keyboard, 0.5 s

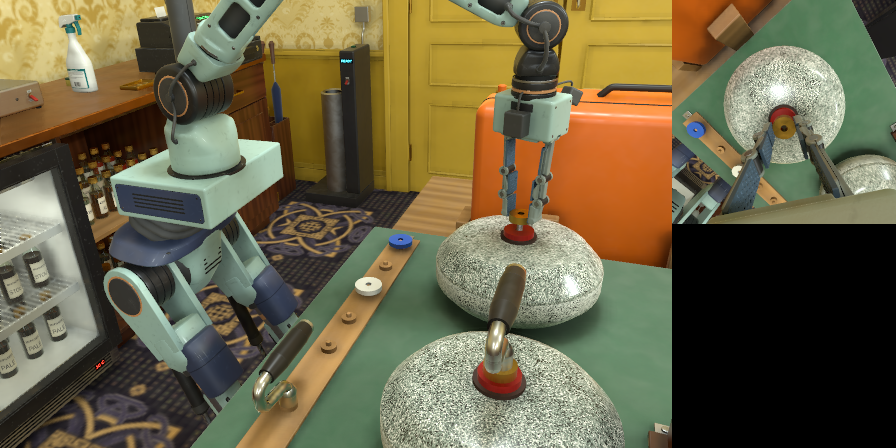R 278 392 835, 0 100 1, 69 1 -73, 33. Base. Camera 1325, -3 44 90, 100 6 0

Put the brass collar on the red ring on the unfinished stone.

> f11 w1 x14
